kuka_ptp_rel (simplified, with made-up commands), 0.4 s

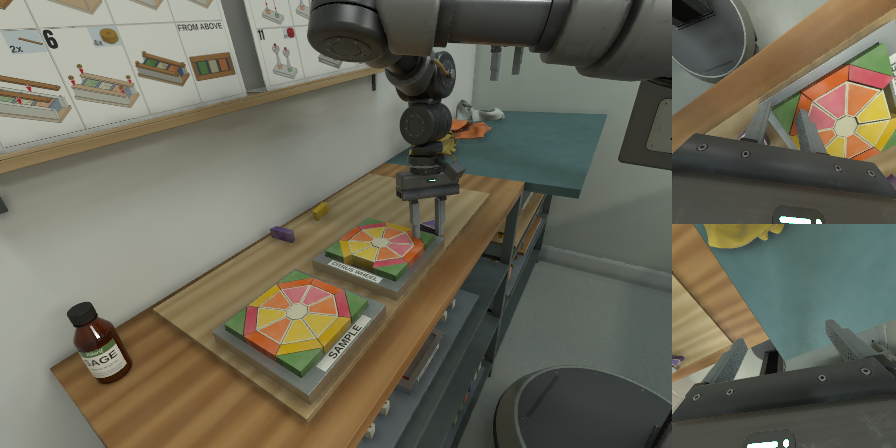R joints 127 27 -121 96 -75 31 154, 546 -252 274, 0 0 -100, 0 -100 0, 110. L joints 105 42 -125 129 -70 0 141, 372 320 57, -13 10 -99, 53 85 2, 37. Torso joints 729. Base. Camera -9 827 420, 71 -52 -47, -63 -77 -10

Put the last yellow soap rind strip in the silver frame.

L: PTP_REL {A1 1.62, A2 0.49, A3 0.70, A4 0.02, A5 -0.65, A6 0.78, A7 1.18}
